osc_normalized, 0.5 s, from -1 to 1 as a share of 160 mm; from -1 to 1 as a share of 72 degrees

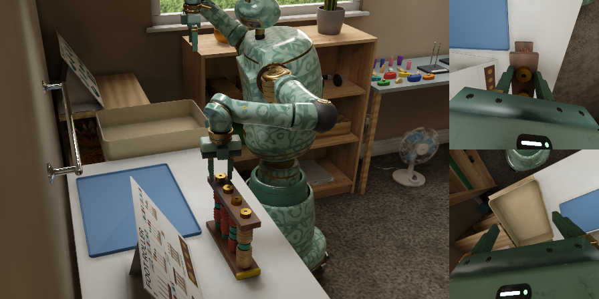R 351 -101 411, 1 0 -100, -1 100 0, 110. L 340 549 201, 0 0 -100, -100 -1 0, 42. Base. Camera 522 1743 933, -14 -87 -47, -99 16 1

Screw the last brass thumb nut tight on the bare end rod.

[0.000, 0.000, 0.000, 0.000, 0.000, 0.000, -1.00, -0.005, 0.001, -0.003, -0.001, -0.007, 0.000, 1.00, 0.000, 0.000, 0.000]
